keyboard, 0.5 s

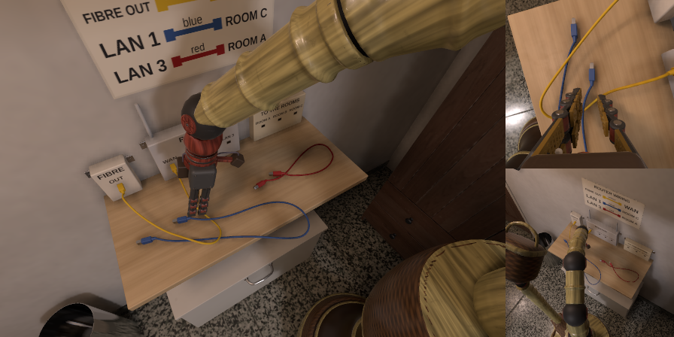R -154 545 320, -24 97 -7, -28 0 96, 25. Camera 624, -1 78 62, 100 1 0

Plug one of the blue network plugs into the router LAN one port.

> a19 f10 s5 e1 j2
